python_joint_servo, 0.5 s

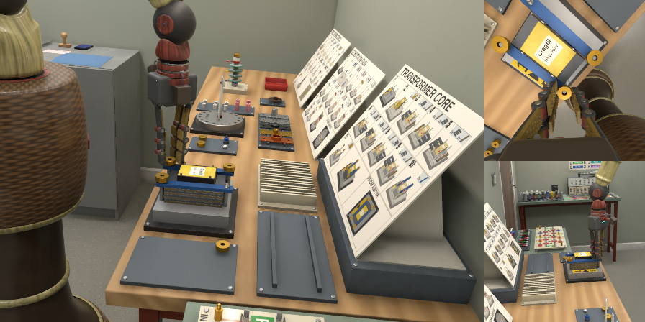R joints 42 7 42 107 0 24 31, 346 -285 102, -1 1 -100, -96 -28 1, 24. Torso joints 303. Base. Camera 113 -1156 498, 39 83 -41, 92 -39 9
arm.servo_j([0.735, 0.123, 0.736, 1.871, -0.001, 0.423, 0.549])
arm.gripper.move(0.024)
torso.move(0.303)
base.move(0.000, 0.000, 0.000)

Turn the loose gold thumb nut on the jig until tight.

arm.servo_j([0.735, 0.119, 0.738, 1.873, -0.005, 0.417, 0.766])
arm.gripper.move(0.039)
